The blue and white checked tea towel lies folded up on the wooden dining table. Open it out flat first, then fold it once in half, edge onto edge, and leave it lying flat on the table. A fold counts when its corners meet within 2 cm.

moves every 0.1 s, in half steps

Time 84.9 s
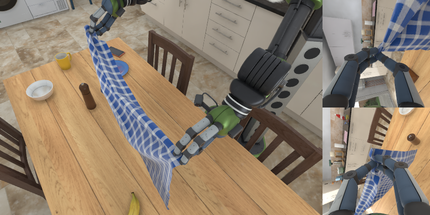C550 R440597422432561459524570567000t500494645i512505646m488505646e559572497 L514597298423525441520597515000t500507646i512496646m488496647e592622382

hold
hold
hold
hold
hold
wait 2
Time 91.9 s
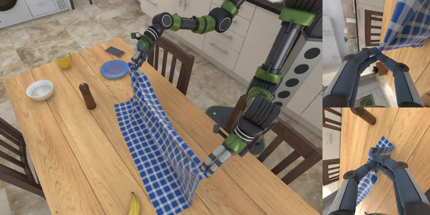C550 R472655443456586474540544581000t500494645i512504646m488505646e579630509 L540651312428542445534591525000t500507646i512496646m488496647e610653404

R572584547525486471500 L576592549510498475500
R572586547526486472500 L575592550511498473500
R571586545527484475500 L575592550510500471500
R572586547527484475500 L575592550511500469500
R572586547527484477500 L574590548512502467500
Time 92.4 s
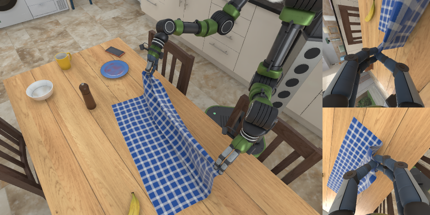C550 R488674453477597488536519591000t500494645i512504646m488505646e584636513 L556673323439560448552579531000t500506646i512496646m488496647e618657416

R572584544527486477500 L572588547514504466500
R569582542528484480500 L570584543516506465500
R564576538527484482500 L567580540518508466500
R557570536523486484500 L560572536519510469500
R552562533519488486500 L552564533516510472500
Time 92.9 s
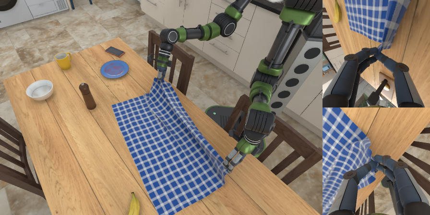C550 R502692462491599506527497596000t500494645i512504646m488505646e589640515 L571691332454579460571560536000t500506646i512496646m488496647e621658423

R546552529517492490500 L546554529513508477500
R539544524514492493500 L539544524511506481500
R531534519512494493500 L531536519508504484500
R523526516508496496500 L524526514508504488500
L515516510506502492500
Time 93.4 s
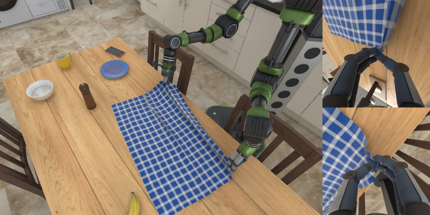C550 R510700467496599514521487597000t500494645i512504646m488505646e592642515 L578700336463587468580548537000t500506645i512496646m488496647e622658424

R508506506
hold
hold
hold
hold
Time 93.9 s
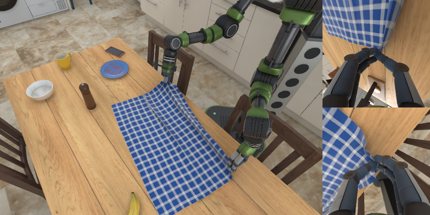C550 R510701467496599515521486597000t500494645i512504646m488505646e593642516 L579701336464588469581546537000t500506645i512496646m488496647e622658424

hold
L500498500
hold
hold
hold
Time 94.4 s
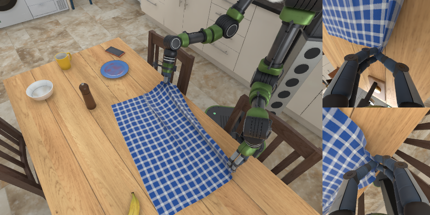C550 R510701467496599515521487597000t500494645i512504646m488505646e593642516 L578701336464588469581546537000t500506645i512496646m488496647e622658424

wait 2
R519490511504500498500 L522492507499502502500
R535488519505502496500 L540488515
R540506522506504494500 L544504517501504498500
R534532518503504495500i500480490 L534528514506504492500
R518554510501504496500 L519552508510502485500
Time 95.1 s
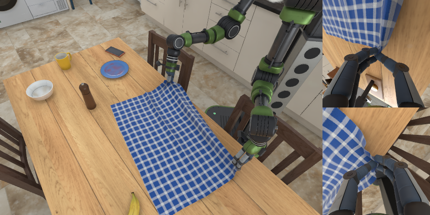C550 R515701470499598517522483596000t500494645i512504646m488505646e597645517 L584701338464588469581546536000t500506645i512496646m488496647e624658427

R508566503498504496500 L509564501512500482500
R505564503495502497500 L508562503511498481500
R508552506492500497500 L513550506510498482500
R516534508 L522530510
R518516510 L524514514503500495500
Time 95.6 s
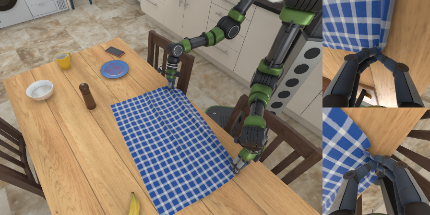C550 R517714471502599514523486596000t500493645i512504646m488505646e597646518 L587714339476594477586531539000t500506645i512496646m488496647e622658424

R513504506 L519504511
hold
hold
hold
L502498501
